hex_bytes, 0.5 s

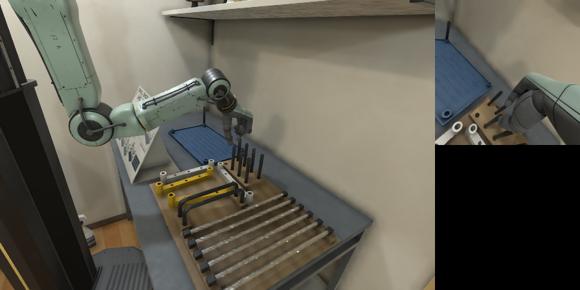R 82 358 738, 4 100 4, 69 -6 72, 13, tips 20 34 149, 20 79 150, 8 52 89, -14 48 80. Base. Camera 524, 2 46 89, 100 -5 0

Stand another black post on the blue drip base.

7D97D89A0805808816E34800800800800800800800800800800800800800800800
